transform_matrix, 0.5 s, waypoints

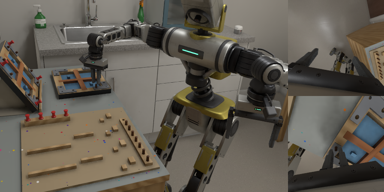R 209 -465 69, 0 0 -100, 33 -94 0, 17. L 330 369 204, 0 0 -100, 42 -91 0, 110. Base. Camera 1069 597 671, -68 -58 -45, -67 74 6
right matrix: 0.945 0.328 0.000 0.209 0.328 -0.945 0.000 -0.465 0.000 0.000 -1.000 0.069; gripper: 0.017
left matrix: 0.906 0.423 -0.001 0.330 0.423 -0.906 0.001 0.369 -0.001 -0.001 -1.000 0.204; gripper: 0.110
base: 0.000 0.000 0.000

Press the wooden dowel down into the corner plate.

right matrix: 0.945 0.328 -0.001 0.209 0.328 -0.945 0.000 -0.465 -0.001 0.000 -1.000 0.067; gripper: 0.000
